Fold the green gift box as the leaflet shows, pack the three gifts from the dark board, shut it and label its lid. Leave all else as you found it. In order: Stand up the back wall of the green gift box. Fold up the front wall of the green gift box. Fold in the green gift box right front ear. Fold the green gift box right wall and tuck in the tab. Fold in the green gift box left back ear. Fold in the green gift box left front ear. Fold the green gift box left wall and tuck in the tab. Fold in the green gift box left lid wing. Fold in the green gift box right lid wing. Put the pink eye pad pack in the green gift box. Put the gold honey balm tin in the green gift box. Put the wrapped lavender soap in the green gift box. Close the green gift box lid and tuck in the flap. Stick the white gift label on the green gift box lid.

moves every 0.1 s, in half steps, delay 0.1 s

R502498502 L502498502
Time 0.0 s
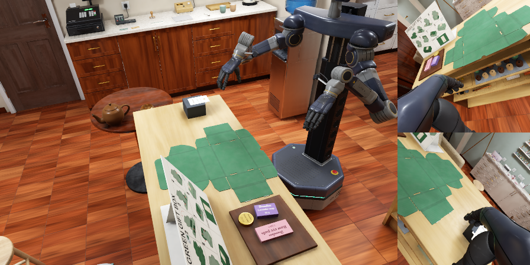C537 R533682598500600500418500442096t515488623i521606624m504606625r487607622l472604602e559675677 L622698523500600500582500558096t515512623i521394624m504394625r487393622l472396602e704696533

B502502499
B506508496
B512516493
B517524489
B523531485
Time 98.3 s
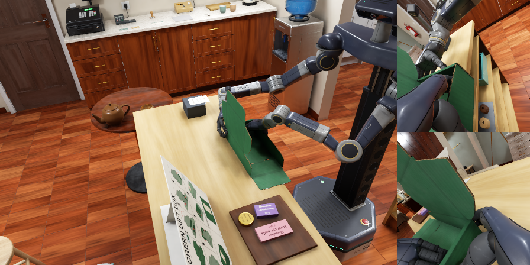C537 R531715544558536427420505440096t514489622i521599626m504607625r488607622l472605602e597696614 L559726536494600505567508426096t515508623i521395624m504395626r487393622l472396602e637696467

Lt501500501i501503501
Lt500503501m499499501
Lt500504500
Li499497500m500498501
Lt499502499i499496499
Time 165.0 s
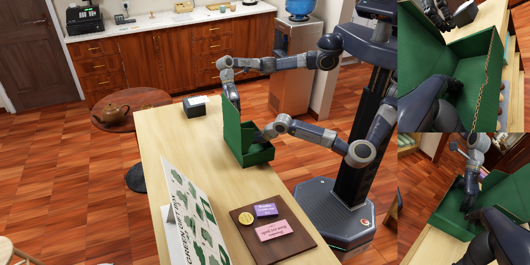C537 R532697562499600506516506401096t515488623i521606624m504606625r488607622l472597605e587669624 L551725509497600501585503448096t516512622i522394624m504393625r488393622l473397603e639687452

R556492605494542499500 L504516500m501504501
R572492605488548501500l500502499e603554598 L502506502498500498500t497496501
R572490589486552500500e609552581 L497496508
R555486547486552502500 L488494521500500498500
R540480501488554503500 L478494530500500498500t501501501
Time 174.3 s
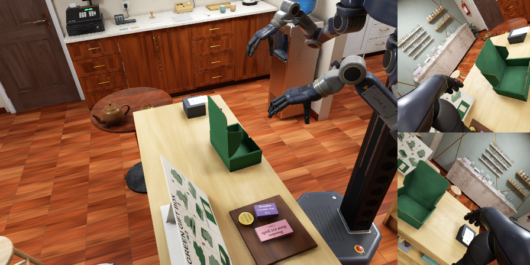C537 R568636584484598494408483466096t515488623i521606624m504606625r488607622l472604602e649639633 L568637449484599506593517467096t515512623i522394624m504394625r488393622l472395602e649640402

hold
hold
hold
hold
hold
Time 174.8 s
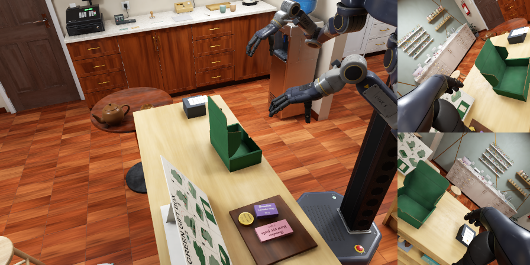C537 R568636584484598494408483466096t515488623i521606624m504606625r488607622l472604602e649639633 L568637449484599506593517467096t515512623i522394624m504394625r488393622l472395602e649640402

hold
hold
L498520486496508502500t500492501i499512501m500509500r500508500l500506503
L490544467492516503500t500489501i499515501m500512500r500512500l500509505
L485566452489524505500t500487501m500512500r500512500
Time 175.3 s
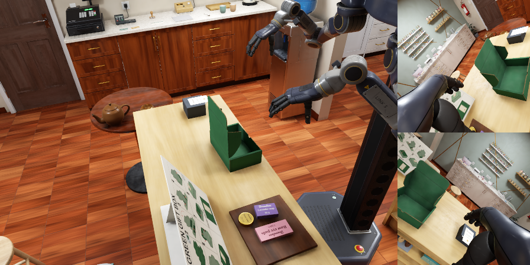C537 R568636584484598494408482466096t515488623i521606624m504606625r488607622l472604602e649639633 L568638448484599505592517464096t515510624i521397625m504396625r488395622l472396603e650641402

L485582442487532507500t500495500i500504500m500505500r500505500l500506503
L482596431483538508500i500501500m500501500r500504500e533528524
L481604423481542508500t500492501i500504501m500502500l500503501
L479610419479544508500t500498500i501500500
L475614417479546510500t500493500i500503500
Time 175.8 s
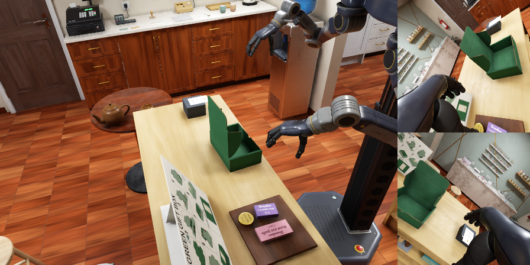C537 R568636584484598494408483466096t515488623i521606624m504606625r488607622l472604602e649639633 L562662431479598498575515436075t515498625i521410625m504407625r488408622l472407608e659649409

L475614419479546510500t500489500i500506500m500503500
L479610421479544510500t500503500i500498500m500501500e467490492
L482598427481540508500i500496500e459486489
L483586434483534508500m500499500e453486493
L486570446485526506500e454486495
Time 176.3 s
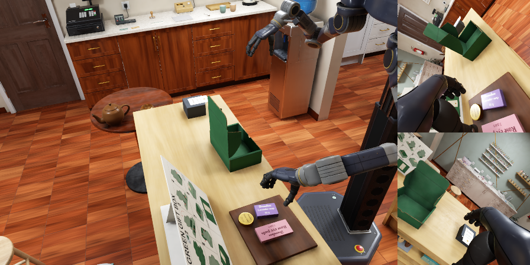C537 R568636584484598494408483466096t515488623i521606624m504606625r488607622l472604602e649639633 L554694408468594491539505408071t515496625i521410626m504410625r488408622l472407608e649648408

L492552461489520505500
L496526479494512503500
hold
L502498500
hold
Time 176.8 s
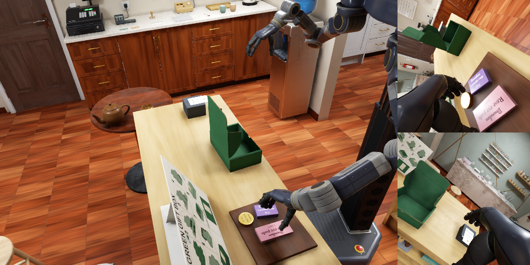C537 R568636584484598494408483466096t515488623i521606624m504606625r488607622l472604602e649639633 L552704401464593490527500404074t515498625i521409626m504409625r488408622l472407608e644647408

L504502502
L504520500
L502540498
L502552498
L502556496
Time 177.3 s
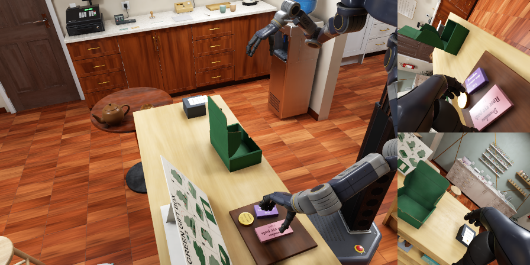C537 R568636584484598494408483466096t515488623i521606624m504606625r488607622l472604602e649639633 L552710400464593490527500404074t515498625i521409626m504409625r488408622l472407608e642648410

L502550498
L502540500
L504530500
L504522500
L502510500
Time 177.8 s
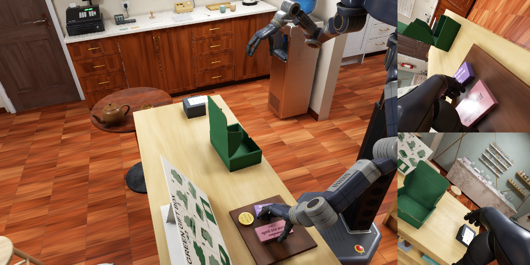C537 R568636584484598494408483466096t515488623i521606624m504606625r488607622l472604602e649639633 L552722400464593490527500404074t515498625i521409626m504409625r488408622l472407608e638650413

hold
hold
hold
Lt500494500i501508500m500508500r500508500l500513501
Lt500490500i501512500m500512500r500512500l500516501
Lt500490500m500512500r500512500l500514501
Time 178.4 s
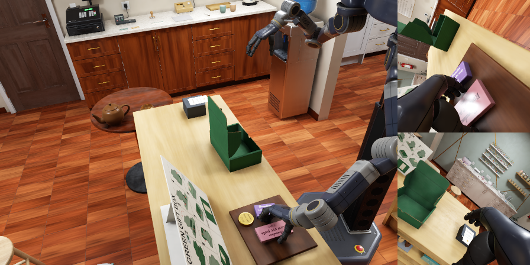C537 R568636584484598494408483466096t515488623i521606624m504606625r488607622l472604602e649639633 L552722400463593490527501404064t515493625i521413625m504416625r488415622l472419609e638650413

Lt500491500i500512500m500512500r500512500
Lt500491500i500512500m500505500r500505500l500504500
Lt500502500i500508500m500501500r500503500l500499500
Lt500494499i500499500m500502499
Lt501486498i500502499m500505498
Lt501479497i500506499m500506498
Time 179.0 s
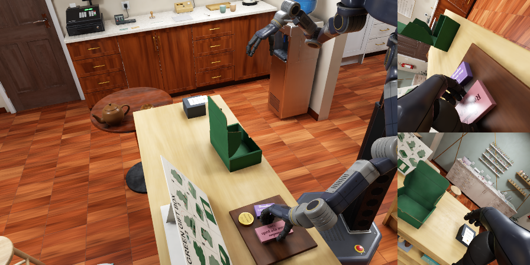C537 R568636584484598494408483466096t515488623i521606624m504606625r488607622l472604602e649639633 L552722400463593490527501404052t515489625i520421626m504422626r488425622l472424609e638650413

Lt501482497
L502494500t500480497i501512499m500511498r500504500l500504500
L502482500m500512498
L502460500e518490486
L504434500m501509499
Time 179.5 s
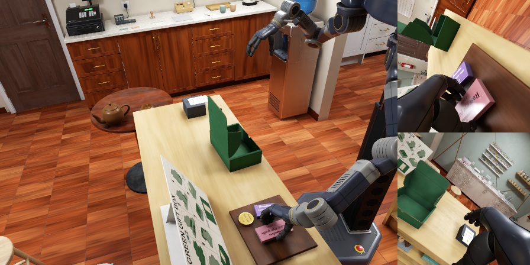C537 R568636584484598494408483466096t515488623i521606624m504606625r488607622l472604602e649639633 L552720400464593490527500404048t516485624i522421625m504424625r488429622l472426609e640649411

L504422504
L505426509
L509444529500498500500
L515468562e540516507
L523486597500498500500e548532522
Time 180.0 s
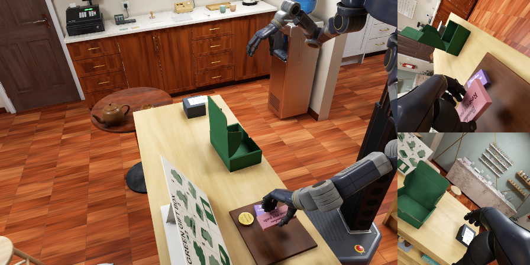C537 R568636584484598494408483466096t515488623i521606624m504606625r488607622l472604602e649639633 L553703404464593489528500404047t515485624i522421626m504424626r488429622l472427609e649649409

L528490624500496500500e552542536
L530492644502494500500e547546548
L530492658502496500500e538546555
L526492662500496500500e525544559
L518494659500496500500e511540560
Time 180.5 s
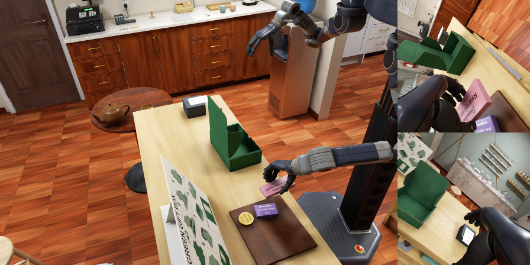C537 R568636584484598494408483466096t515488623i521606624m504606625r488607622l472604602e649639633 L561701441464593488532499405047t515485624i522421626m504424626r488429622l472427609e661662422

L509496646502498500500e494532552
L499498629e477522540
L487498611
L478498600
L473500592502498500500
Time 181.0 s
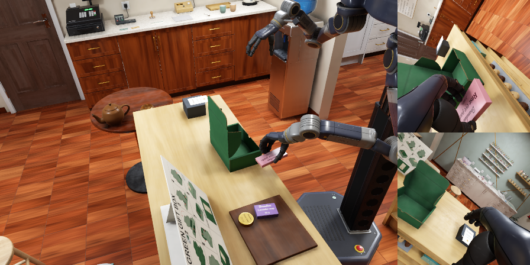C537 R568636584484598494408483466096t515488623i521606624m504606625r488607622l472604602e649639633 L561700477465593487533500406047t515485624i522421626m504424626r488429622l472427609e654667433

L470500589
L468500585
L467498579
L464498568
L461498558t502481497i498512498m500508498
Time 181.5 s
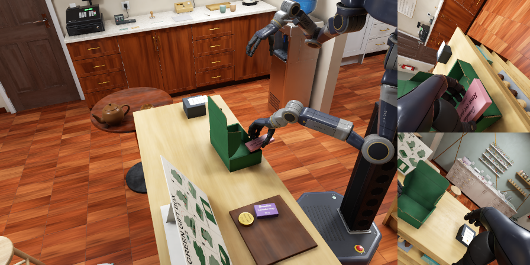C537 R568636584484598494408483466096t515488623i521606624m504606625r488607622l472604602e649639633 L554700499465593487534500406047t515485624i522421626m504424626r488429622l472427609e639666436

L455500545
L444504532
L433506518
L428506510
L433504502
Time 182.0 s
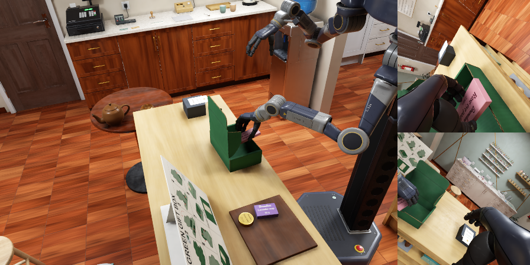C537 R568636584484598494408483466096t515488623i521606624m504606625r488607622l472604602e649639633 L538702512465593487534500406047t516485624i521421625m504425626r488429622l472427609e617658442

L444502496
L462500494500500502500
L483498494
hold
Lt500480497
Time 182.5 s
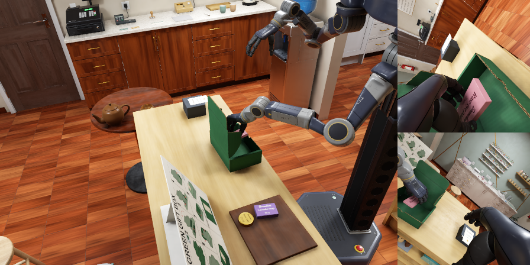C537 R568636584484598494408483466096t515488623i521606624m504606625r488607622l472604602e649639633 L527703513465593487534500406047t516485624i521421625m504425626r488429622l472427609e611654444

hold
L502500498
hold
L502502496
hold
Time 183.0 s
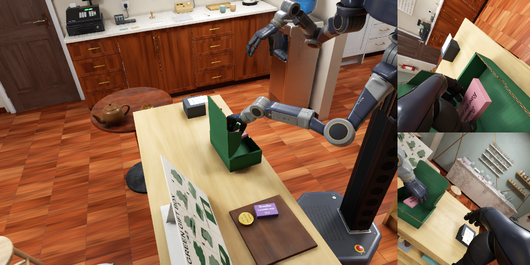C537 R568636584484598494408483466096t515488623i521606624m504606625r488607622l472604602e649639633 L527703512465593487534500406047t516485625i521421625m504424626r488429622l472427609e611654444

hold
hold
L502520498t499481497m501508498e496498502
L502544500
L502562500
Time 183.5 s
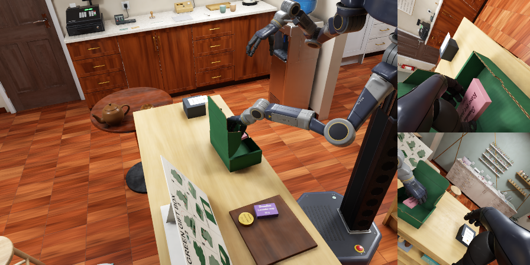C537 R568636584484598494408483466096t515488623i521606624m504606625r488607622l472604602e649639633 L527706512465593487534500406047t515485624i521421625m504424626r488429622l472427609e611654444

L502572498
L502564496
L502548498
L502532498
L502522498
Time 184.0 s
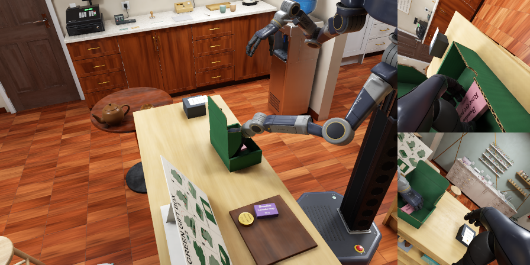C537 R568636584484598494408483466096t515488623i521606624m504606625r488607622l472604602e649639633 L527723512465593487534500406047t515485624i521421625m504424626r488429622l472427609e612657449

L502512498
L504510496
hold
hold
Lt500484498i500507499m501505499
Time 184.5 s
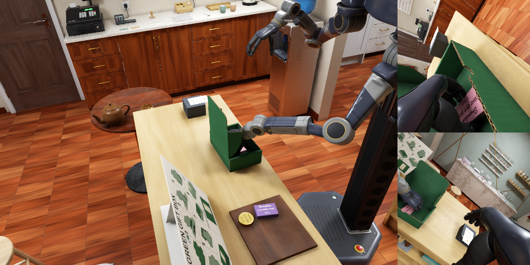C537 R568636584484598494408482466096t515488623i521606624m504606625r488607622l472604602e649639633 L526723512463592488534502406048t515486625i520422625m504425625r488429622l472427609e612657449

Lt500495500i500502500m500502500
Lt500501500i500499500m500499500r500499500l500499500
Lt500502500i500498500m500498500r500497500l500497500
Lt500503500i500497500m500496501r500496500l500496500
Lt500503500i500496500m500494501r500495500l500495500
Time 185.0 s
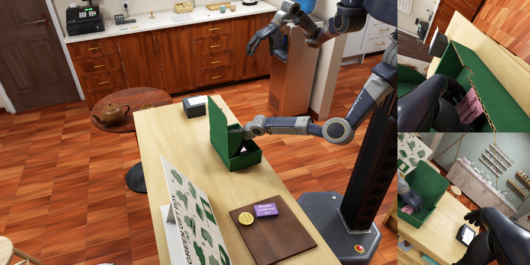C537 R568636584484598494408483466096t515488623i521606624m504606625r488607622l472604602e649639633 L526724512464592488534501406053t515489625i521420625m503423624r488426622l472424609e612657449

Lt500505499i500494500m501489501r500487500l501490500
Lt500503499
Lt500501500i501494501m500495501
Li501494500m500499500l500497500
Lm500501500l499497500
L504494500i501494500
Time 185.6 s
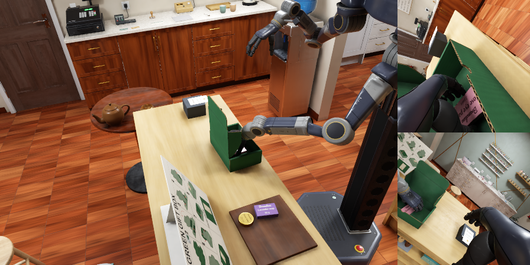C537 R568636584484598494408482466096t515488623i521606624m504606625r488607622l472604602e649639633 L527724512464593488534501406063t515493624i520415625m504413625r488414622l473413609e612657449

L504482500
L502464498i501500500
L502448498i500503500
L502434498e490486481
L502426498
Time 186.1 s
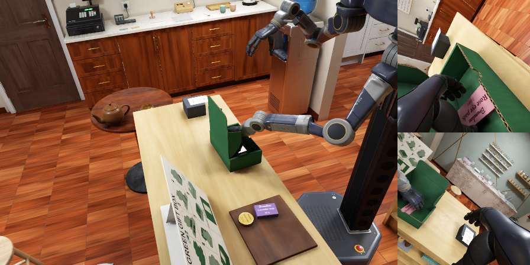C537 R568636584484598494408483466096t515488623i521606624m504606625r488607622l472604602e649639633 L527716512464593488534500406064t515493625i521413625m504414625r488414622l472411609e612656446

L500434498
L502450498i500501500
L502470498
hold
hold
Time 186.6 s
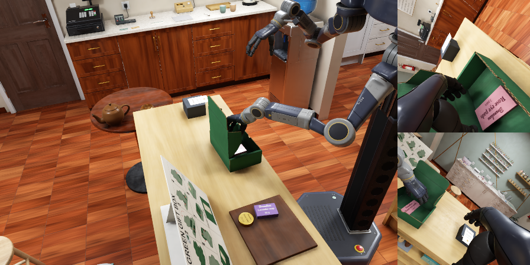C537 R568636584484598494408483466096t515488623i521606624m504606625r488607622l472604602e649639633 L527703512464593487534500406063t515493625i521414625m504414625r488414622l472411609e611654443

hold
L526496501t500504500i500496500m500496500r500496500l500497499
L552492502
L575490497t500503500
L584490486
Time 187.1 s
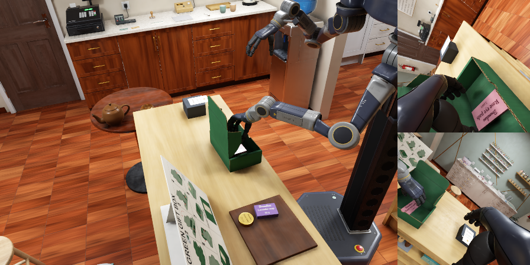C537 R568636584484598494408483466096t515488623i521606624m504606625r488607622l472604602e649639633 L536702512464593487534500406070t515496625i521411625m504410625r488410622l472409608e618658441

L580492469e571532478
L572494450
L566498417e600532487
L563500387e628546529
L559500370e628548581
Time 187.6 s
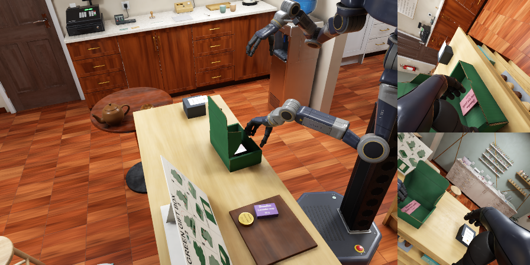C537 R568636584484598494408483466096t515488623i521606624m504606625r488607622l472604602e649639633 L555700494464592488534501406071t515496625i521410625m504410625r488410622l472408608e646669439

L554500367e592532589
L535500387498498498500e543512547
L513502409498494498500
L495504417502486496500
L485504420506474497500
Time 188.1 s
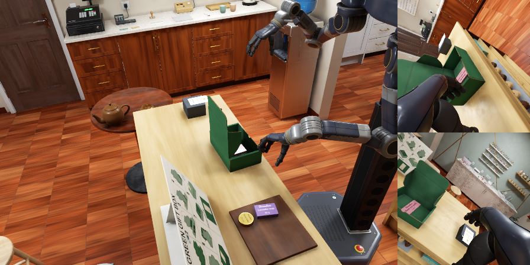C537 R568636585484598494408483466096t515488623i521606624m504606625r488607622l472604602e649639633 L561700465465593487539501408071t515496625i521410625m504410625r488410622l472408608e659673450

L477504421508460497500
L473504422510448497500
L467502424512438497500
L461502423514430498500
L457504423516420498500
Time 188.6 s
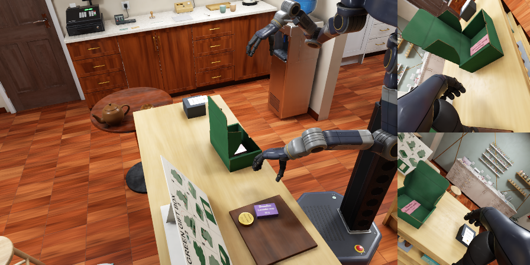C537 R568636584484598494408482466096t515488623i521606624m504606625r488607622l472604602e649639633 L553702444477596482580508440071t515496625i521410625m504410625r488410622l472408608e657673447

L454506424518414498500
L454504428521410496500
L453504432521410496500e451484468
L453504436518414498500e441480467
L455502438516418498500e433476472
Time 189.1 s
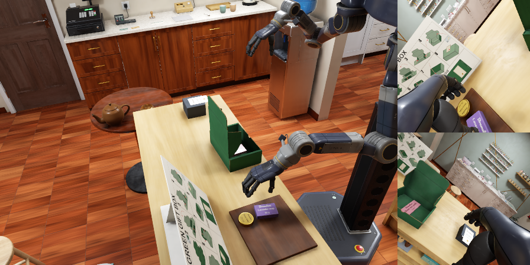C537 R568636584484598494408483466096t515488623i521606624m504606625r488607622l472604602e649639633 L540703425494599489598508519071t515496625i521410625m504410625r488410622l472408608e645669440

L458502447514426498500e428474478
L461502455512434497500e430470482
L468504464510446497500
L475502471506460499500
L488500484504478500500
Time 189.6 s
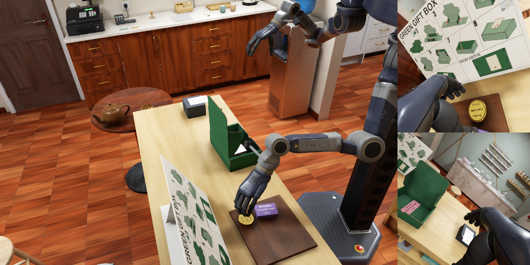C537 R568636584484598494408483466096t515488623i521606624m504606625r488607622l472604602e649639633 L530704415500600499574501567071t515496625i521410625m504410625r488410622l472408608e630663436

hold
L502498500500498500500
hold
hold
L502520498
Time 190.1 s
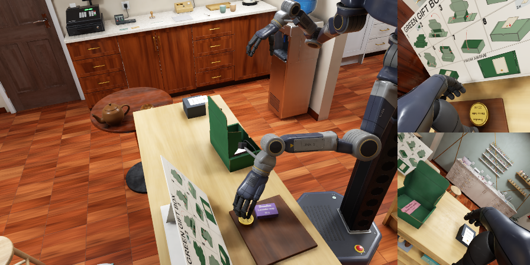C537 R568636584484598494408483466096t515488623i521606624m504606625r488607622l472604602e649639633 L529704414500600500570500572071t515496625i521410625m504410625r488410622l472408608e626661436

L502542496
L502554498
L500556498
L502550498
L502540498
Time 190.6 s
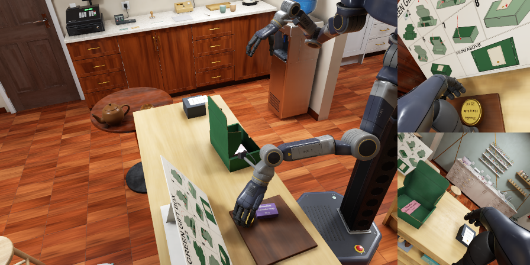C537 R568636584484598494408483466096t515488623i521606624m504606625r488607622l472604602e649639633 L529718413500600500570500572071t515496625i521410625m504410625r488410622l472408608e626662438

L502530500
L502522500
hold
L504504500
hold
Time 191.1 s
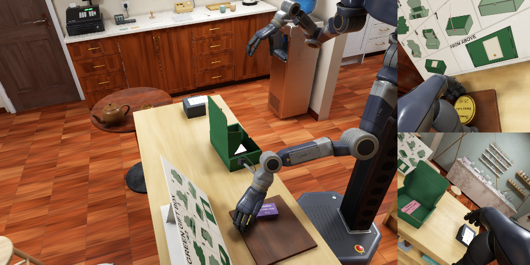C537 R568636584484598494408482466096t515488623i521606624m504606625r488607622l472604602e649639633 L528723413500600500570501572071t515496625i521410625m504410625r488410622l472408608e626662438

hold
Lt500493500i500508500m500509501r500508500l500510501
Lt500489500i500512500m500512500r500512500l500513501
Lt500489500i500512500m500512500r500512500l500512500
L504504500t500490500i500512500m500512500r500512500l500510500
Lt500490500i500505500m500510500r500505500l500504500
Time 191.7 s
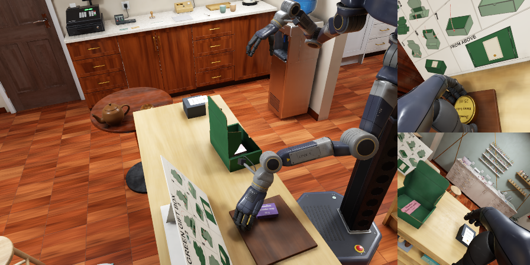C537 R568636584484598494408482466096t515488623i521606624m504606625r488607622l472604602e649639633 L528722413500600500570500572053t515489625i521422625m504421625r488422622l473422609e626662438

Lt500501500i500501500m499500500r500505500l500503500
Lt501493499i499503499m500501499
Lt501484498i499508499m500502499
Lt502478497i499510498m501504499
Lt501481497i500511498m500505499
L504496498t501479497i500514498m500509499r500503500l500503500
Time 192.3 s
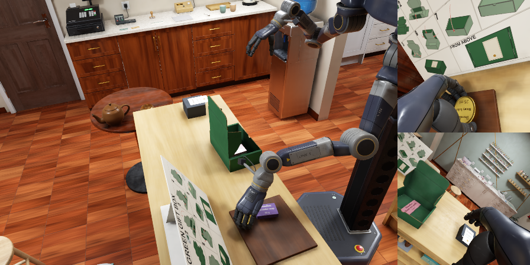C537 R568636584484598494408483466096t515488623i521606624m504606625r488607622l472604602e649639633 L528722413499600500570501572048t515487624i521424625m504422625r488428622l473426609e626662438

L504482498
L502456500
L502426500e502494486
L506416503500504500500
L511428511500508500500
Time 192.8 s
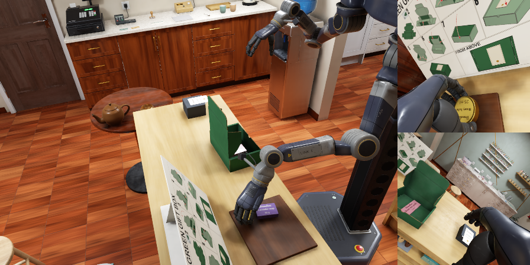C537 R568636584484598494408483466096t515488623i521606624m504606625r488607622l472604602e649639633 L529711413500600500570500571048t515487624i522425626m503423626r488431622l473429609e627662436

L528452533500518500500
L551474564500534500500
L574486595500552498500
L591490621500566498500
L599494638500572500500
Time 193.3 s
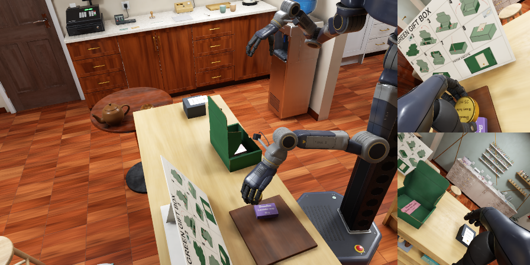C537 R568636584484598494408483466096t515488623i521606624m504606625r488607622l472604602e649639633 L541702430500600499589500546048t515487625i522425626m503423626r488431622l473429609e645671444

L598496646500574500500
L586496645502568498500
L569498635502556498500
L545500620500538500500
L519500601500520500500
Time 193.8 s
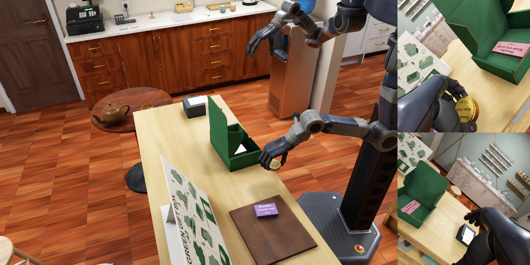C537 R568636585484598494408483466096t515488623i521606624m504606625r488607622l472604602e649639633 L563701464499600500600501492048t515487625i522425626m503423626r488431622l473429609e662674464

L496500588502508498500
L480500586
L472500587e430496427
L466500589e408488429
L462500584500500500500e395478448
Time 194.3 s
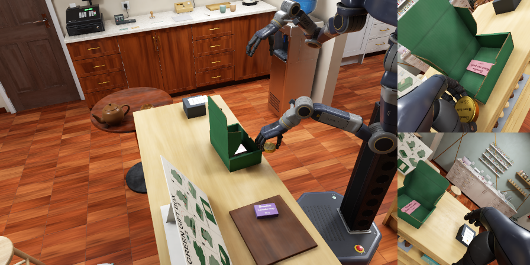C537 R568636584484598494408483466096t515488623i521606624m504606625r488607622l472604602e649639633 L561701492500600499598500483048t515487625i522425626m503423626r488431622l473429609e650673453

L458498582
L456500571
L452500563t500479496i499513497m501508497
L447502556
L442504550
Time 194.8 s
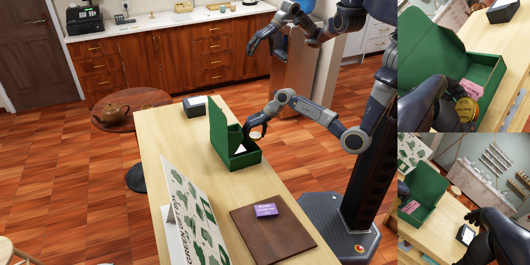C537 R568636584484598494408483466096t515488623i521606624m504606625r488607622l472604602e649639633 L548701513500600499598500482048t515487624i521425626m504424625r488431622l473429609e624665452

L441504543
L441504538
L450504530
L459504521
L475504509
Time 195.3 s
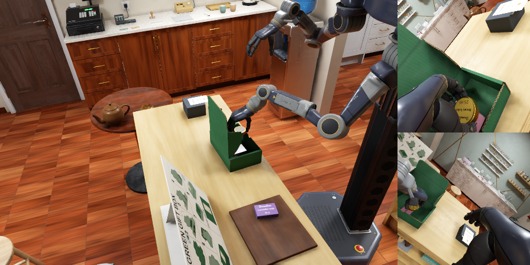C537 R568636585484598494408483466096t515488623i521606624m504606625r488607622l472604602e649639633 L533703525500600499598499482048t514488624i521425625m504424625r488431622l473429609e609656461

L490500501
hold
hold
hold
hold
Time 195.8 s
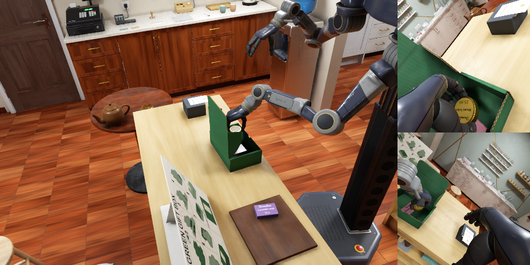C537 R568636584484598494408483466096t515488623i521606624m504606625r488607622l472604602e649639633 L530703526500600500598500483048t514488624i521425625m504424625r488431622l473429609e609656461

L494514503
L487530509
L485544510
L485552508
L491556505e492492519
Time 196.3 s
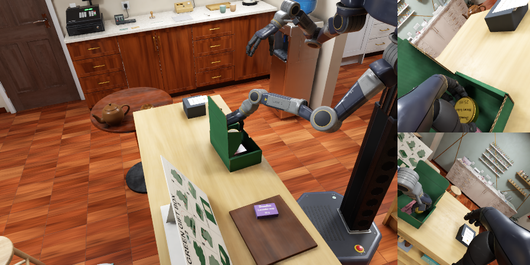C537 R568636585484598494408483466096t515488623i521606624m504606625r488607622l472604602e649639633 L527713528500600500598500482048t514488624i521426625m504424625r488431622l473429609e607654466

L498554502t502478497
L500546498
L502534498
L502522498500498502500
L502514498
